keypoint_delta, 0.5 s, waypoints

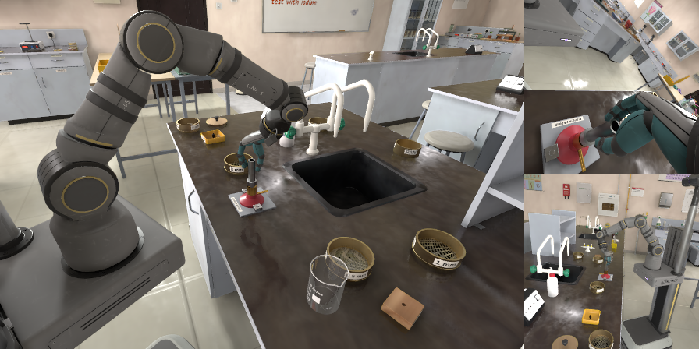R -23 379 669, 1 100 0, -85 1 53, 29, tips 13 18 104, 20 60 105, 6 60 105. Camera 503, 1 52 85, 100 -2 0

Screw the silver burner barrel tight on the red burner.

R501500498503500554495500446t500500500i500500500m500499500
